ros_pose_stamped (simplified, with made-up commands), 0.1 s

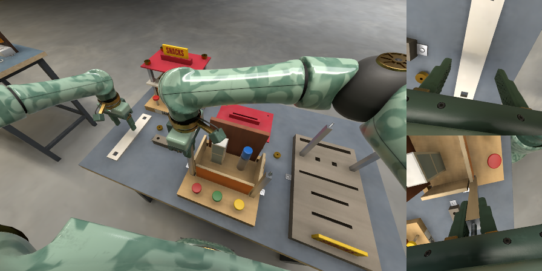R 370 99 198, 0 0 -100, -99 17 0, 15. L 510 427 76, 0 0 -100, 16 99 0, 72. Base. Camera 147 15 585, 59 12 -80, 19 -98 0
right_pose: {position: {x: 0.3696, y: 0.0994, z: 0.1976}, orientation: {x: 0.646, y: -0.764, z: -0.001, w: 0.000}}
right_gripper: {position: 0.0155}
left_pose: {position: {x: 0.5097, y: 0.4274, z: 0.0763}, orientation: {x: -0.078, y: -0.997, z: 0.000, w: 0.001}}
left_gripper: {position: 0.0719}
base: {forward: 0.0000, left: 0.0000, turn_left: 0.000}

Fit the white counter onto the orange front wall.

right_pose: {position: {x: 0.3711, y: 0.0978, z: 0.1953}, orientation: {x: 0.645, y: -0.764, z: -0.001, w: 0.000}}
right_gripper: {position: 0.0000}
left_pose: {position: {x: 0.5097, y: 0.4273, z: 0.0763}, orientation: {x: -0.078, y: -0.997, z: 0.000, w: 0.001}}
base: {forward: 0.0001, left: 0.0000, turn_left: 0.000}
